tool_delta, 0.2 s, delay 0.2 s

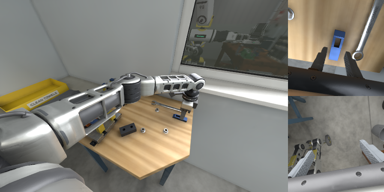R 477 250 -60, 0 100 0, 87 0 -50, 110. L 219 416 366, 0 100 0, 45 0 89, 42. Base. Camera 456, 0 61 79, 100 0 0

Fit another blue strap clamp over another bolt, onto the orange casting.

R500500500 L501499524500500500500 B500500500
